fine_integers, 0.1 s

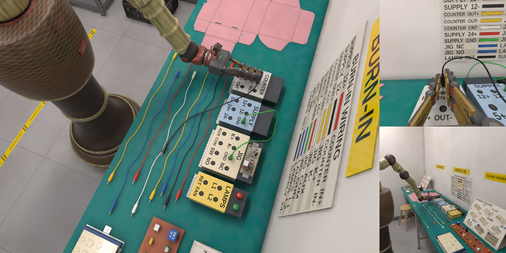R 865 -23 99, 96 -28 -4, -28 -96 2, 10. Base. Camera 711 -587 895, -8 38 -92, 99 11 -5
86543,-2282,9917,21077,-2847,20226,982,0,0,0

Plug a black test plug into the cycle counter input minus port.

86594,-2216,9117,21005,-2767,20247,0,1,-5,1
